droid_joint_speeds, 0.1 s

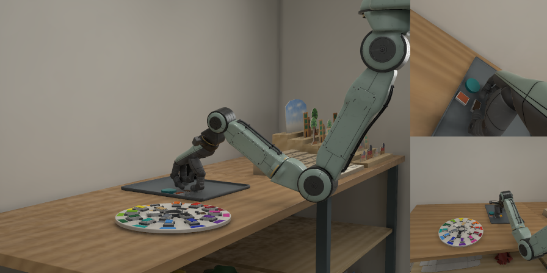R joints -11 20 106 -11 -91 16, 669 95 13, 0 0 -100, 99 -14 0, 16, tips 22 31 129, 23 81 130, 8 52 89, -13 49 79. Torso joints 544. Base. Camera -444 1566 364, 58 -81 -10, -82 -58 0

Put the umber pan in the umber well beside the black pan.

[0.00, -0.01, -0.02, 0.00, 0.03, 0.00, 0.86, 0.000, 0.000, 0.000, 0.000, 0.000, 0.000, 0.000, 0.000, 0.000, 0.000, 0.000, 0.000, 0.000, 0.000, 0.000, 0.00]
